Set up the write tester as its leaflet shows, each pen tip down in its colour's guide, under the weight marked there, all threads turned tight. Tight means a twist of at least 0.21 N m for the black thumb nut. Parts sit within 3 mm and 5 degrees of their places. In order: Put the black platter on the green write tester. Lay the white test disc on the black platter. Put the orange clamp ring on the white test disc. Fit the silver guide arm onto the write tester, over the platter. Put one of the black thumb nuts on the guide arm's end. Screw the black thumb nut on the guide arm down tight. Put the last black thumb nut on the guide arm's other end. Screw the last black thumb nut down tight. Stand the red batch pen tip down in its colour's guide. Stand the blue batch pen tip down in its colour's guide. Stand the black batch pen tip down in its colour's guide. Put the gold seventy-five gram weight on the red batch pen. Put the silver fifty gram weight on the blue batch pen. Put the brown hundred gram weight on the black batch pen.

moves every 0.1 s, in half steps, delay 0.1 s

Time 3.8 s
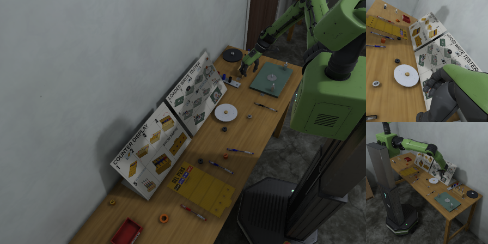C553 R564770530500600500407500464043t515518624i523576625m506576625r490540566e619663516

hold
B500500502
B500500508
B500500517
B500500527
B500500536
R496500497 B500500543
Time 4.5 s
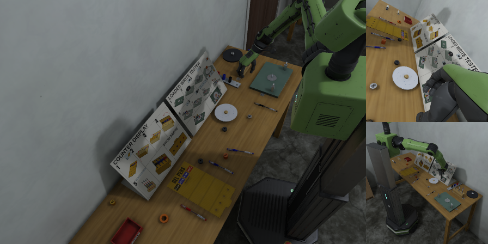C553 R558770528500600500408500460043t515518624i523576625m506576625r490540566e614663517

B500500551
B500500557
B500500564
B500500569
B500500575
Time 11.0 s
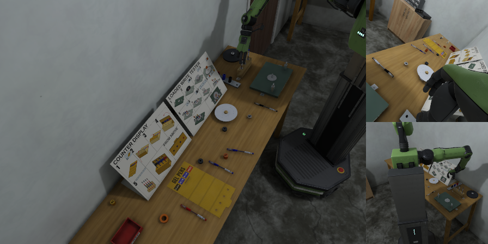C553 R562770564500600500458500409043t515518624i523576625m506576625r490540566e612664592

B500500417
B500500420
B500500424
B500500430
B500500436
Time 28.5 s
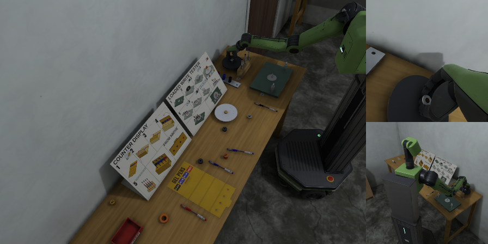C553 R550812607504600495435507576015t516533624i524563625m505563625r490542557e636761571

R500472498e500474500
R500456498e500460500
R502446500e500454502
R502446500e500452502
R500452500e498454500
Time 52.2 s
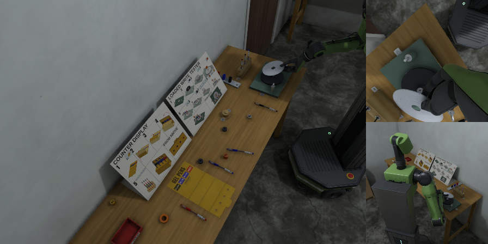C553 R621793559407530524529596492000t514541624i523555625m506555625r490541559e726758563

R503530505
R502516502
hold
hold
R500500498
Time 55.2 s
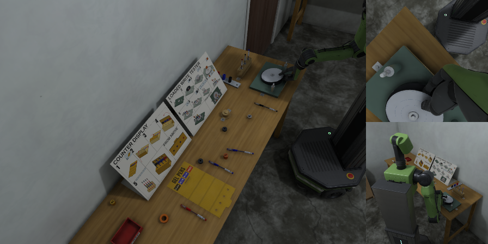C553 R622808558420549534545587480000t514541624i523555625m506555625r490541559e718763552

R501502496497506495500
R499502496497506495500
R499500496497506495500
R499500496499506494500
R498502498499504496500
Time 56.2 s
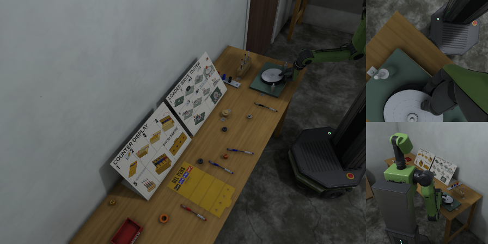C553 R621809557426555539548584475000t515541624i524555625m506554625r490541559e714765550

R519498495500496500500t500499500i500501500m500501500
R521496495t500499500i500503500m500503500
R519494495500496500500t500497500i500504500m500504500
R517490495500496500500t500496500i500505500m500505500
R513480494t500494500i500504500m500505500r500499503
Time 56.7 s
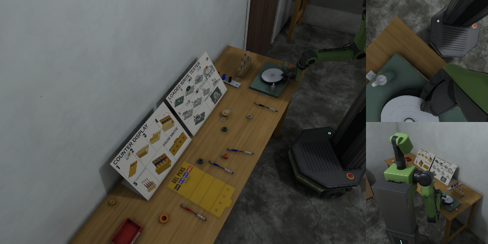C553 R626808555425555537549584476004t514538625i524557625m506557625r490541559e718764550

R511466494m500503500r500499505
R507452495500502500500r500499505
R505446495t501499500r500500504
R503452496500504500500
R500464498
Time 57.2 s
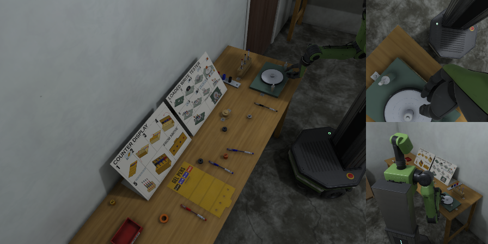C553 R628799554425555536549584476013t514533625i524561625m506561625r490540565e719763550

R500480500
R500494500
hold
hold
B501500503
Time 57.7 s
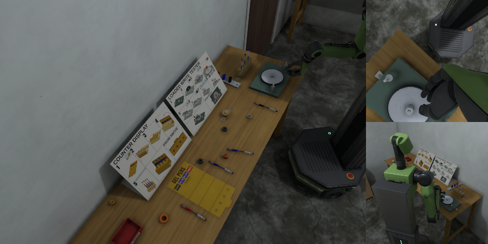C553 R629794553425555537549584475013t515533625i524561625m506561625r490540566e718764550

B503500511
B506500525
B510500539
R496500497 B513501551
B515501560
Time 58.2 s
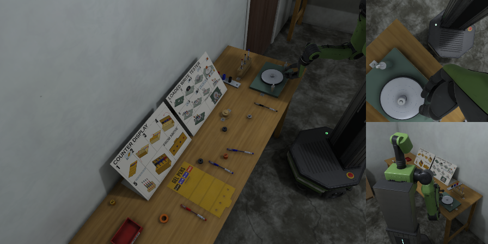C553 R623794547423555533550584478013t515533625i524561625m506561625r490540566e712764550

B517501568
B519501573
B520501578
R498500498 B520502580
B520502579
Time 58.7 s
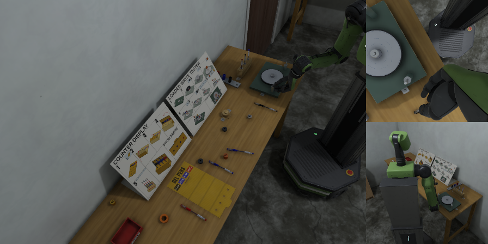C553 R601794516417555510554584493013t515533625i524561625m506561625r490540566e689764544

B519502576
B518501569
R502500500 B516501562
B514501553
B511501544
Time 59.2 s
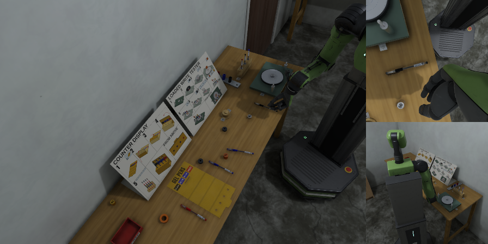C553 R589794483417555489555584507013t515533625i524561625m506561625r490540566e666764532

B508501531
R502500502 B504500517
R501498504 B503500505
B507500500
B516500500
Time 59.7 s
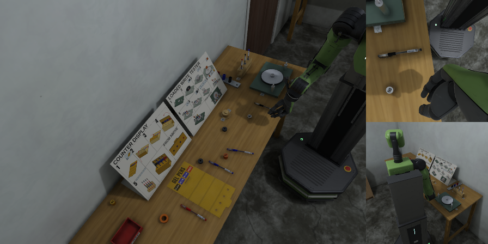C553 R587794472418555483554584511013t515533625i524561625m506561625r490540566e659764526

B525500500
R497504493500500500500 B534500500
R497502495 B543500500
B550500500
B556500501
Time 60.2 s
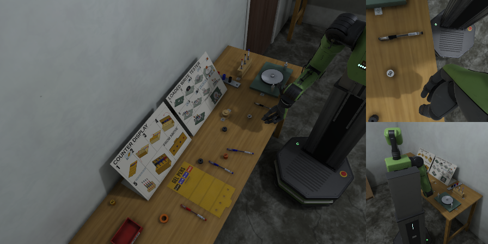C553 R575794461418554482553584511013t515533625i524561625m506561625r490540566e649764517

B562500501
B567500501
R498502498 B570500501
B572500502
B573500502
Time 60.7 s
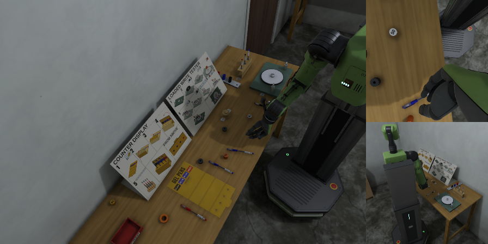C553 R550794437418555482553584512013t515533625i524561625m506561625r490540566e624764494

B573500502
B572501502
B569501502
B565500501
B560500499
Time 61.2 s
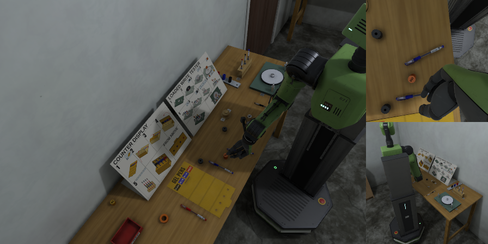C553 R523794411418555481553584512013t515533625i524561625m506561625r490540566e596764468

B554500501
B547500501
B540500501
B532500501
B523500501
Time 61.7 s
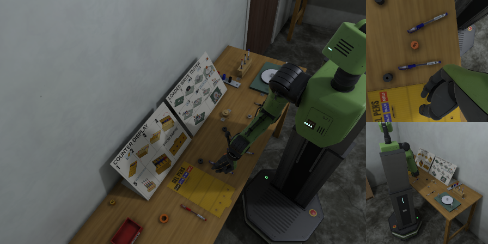C553 R505794394418555481553584512013t515533625i524561625m506561625r490540566e576764450

B513500500
hold
hold
hold
hold
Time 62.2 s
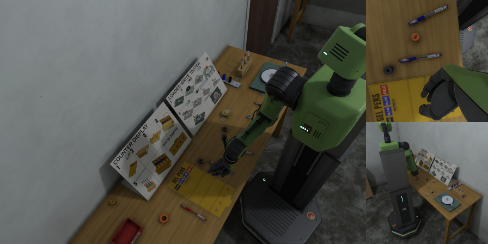C553 R501794390418555481553584512013t515533625i524561625m506561625r490540566e572764445

hold
R498500500498508500500t500495500i500505500m500505500 B500500500
R498500500494518499500t500486500i500514500m500514500
R490502498490530498500t500479499i500520500m500520500
R479508493484540497500t500482499i500518500m500518500
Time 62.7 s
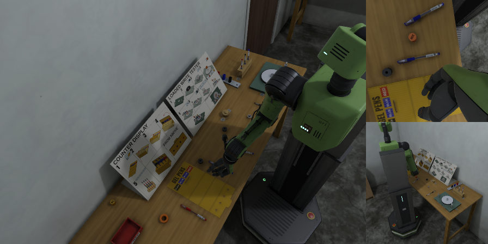C553 R500794390417555486554584505031t515524625i524570625m506570625r490540566e571764445

R466512484480548499500
R457514479478554500500m500504500
R451512476476558500500
R450512472474558500500
R448512469472558499500
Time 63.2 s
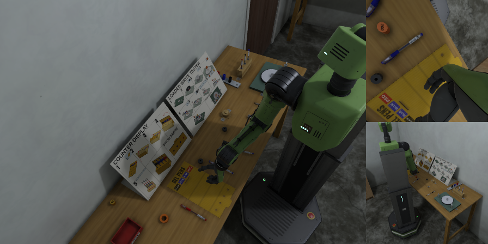C553 R490797387418555515547581465060t515510624i524584625m506584625r490540566e564765438

R449510467472558499500
R447510465472558499500
R445508463470556499500
R446506461470556499500
R446504459470554499500
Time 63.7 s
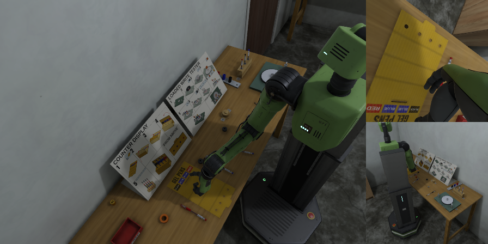C553 R476800380433562540518566427060t515509624i524584625m506584625r490540566e552765428

R446502457468554499500
R446500457468554499500
R446498457466554497500
R447498455466554497500
R447496455466554497500
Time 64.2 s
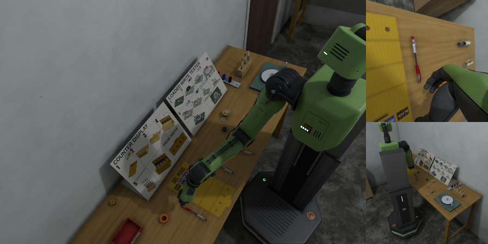C553 R463801369456576548479543412060t515509624i524584625m506584625r490540566e539762417

R447494455464554496500
R447492455464552496500
R449492455464552496500
R451494455462552494500
R452494458462552494500
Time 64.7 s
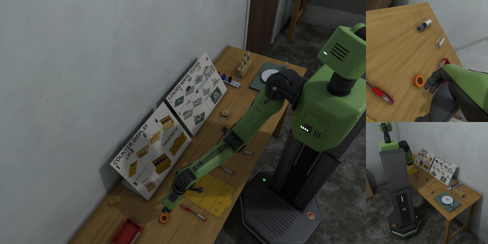C553 R449800357481591536439518423060t515509624i524584625m506584625r490540566e528755407

R454496460462550494500
R457500463462550494500
R467508468465546492500
R476514474469538493500
R486520484477528494500
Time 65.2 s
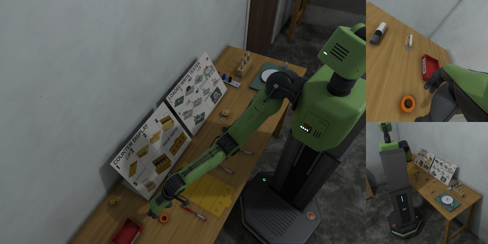C553 R439801347498600509411502454060t515509624i524584625m506584625r490540566e520748399

R495520491485518495500
R498512498
R500504500498502500500
hold
hold
R502516500
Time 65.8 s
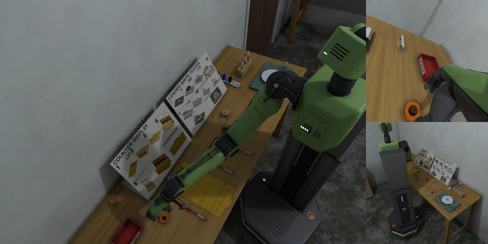C553 R438804345500600500407500464060t515509624i524584625m506584625r490540566e519747398

R502534498500498500500
R503542496500496500500
R502538498
R502532500500498500500
R500528500
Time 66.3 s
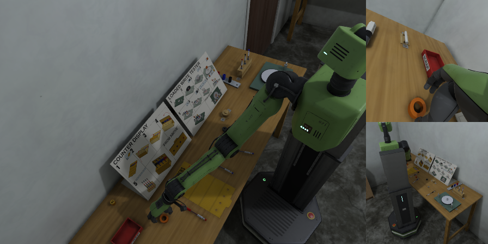C553 R438812345501600500407501462060t515509624i524584625m506584625r490540566e519746396

R500524500500498500500
R500522500
R500518500500498502500
R500514500
R502510500
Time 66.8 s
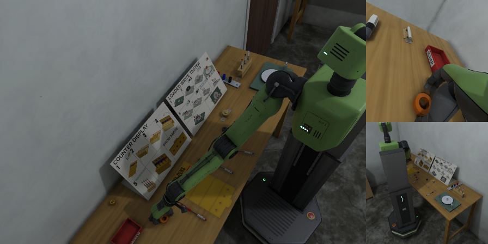C553 R438818345500600500408500461060t515509624i524584625m506584625r490540566e517743393

hold
hold
hold
Rt500507501i500495500m500495500
hold
Ri500495500m500495500
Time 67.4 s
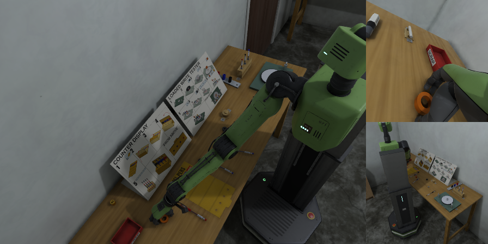C553 R438819345500600500408500461054t515513624i524582625m506582625r490540566e517743393

Rt500504500i500495500m500495500
Rt500504500i500495500m500495500
Ri500495500m500495500
Rt500504500i500495500m500495500
Rt500504500i500495500m500495500
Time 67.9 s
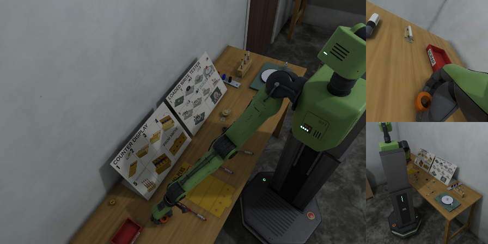C553 R438819345500600500408500461040t515519625i524574625m506574625r490540566e517743393

Rt500505500i500495500m500495500
Rt500503499i500499500m500498499
Rt500510498i499497499m500496498r500500499
Rt501517496i499494498m500493497r500500497
Rt501518495i499492498m500492497
Rt501518496m500491498r500500497
R500494500i499492498r500500497
R500486500
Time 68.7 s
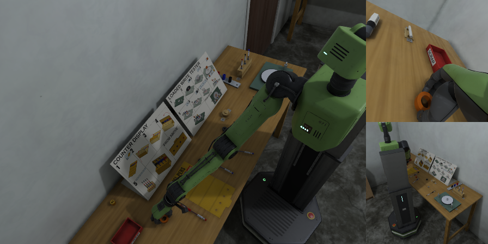C553 R438820345500600500408500461034t515522624i524571625m506572625r490541563e517743393

R502478500m500491497r500500497
R508476501500502500500
R516476501i499492499r500501497
R530478505500498500500
R542480505
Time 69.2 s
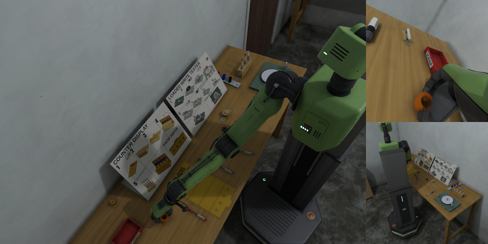C553 R440815345500600500408500461034t515522624i524571625m506572625r490541559e520747396

R554482507500496500500r500501498
R560480508500494500500
R565480509500494500500
R571478510500492498500
R579476511500490498500
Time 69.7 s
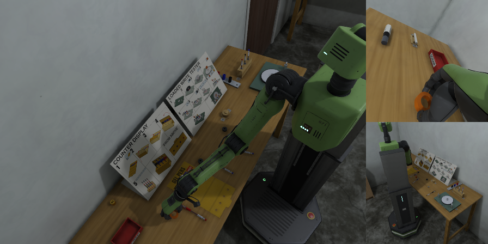C553 R453810347500600500409500458034t515522624i524571625m506572625r490542556e531757406

R585472512500488500500
R591472513500488500500
R589472511500488500500
R582474509500486498500
R568478507500488500500
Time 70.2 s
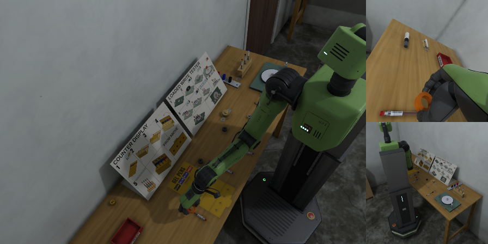C553 R475803350500600500414500449034t515522624i524571625m506572625r490542556e547764415

R548486504500492500500
R530492503500494498500
R514496500
hold
hold
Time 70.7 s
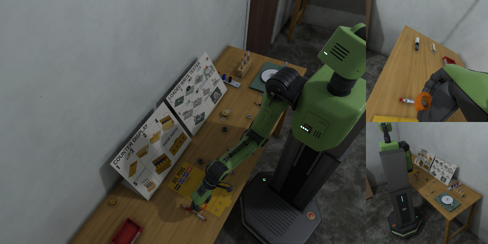C553 R487799352500600500418500443034t515522624i524571625m506572625r490542556e556766418

hold
B500500498
B500500494
B500500486
B500500478
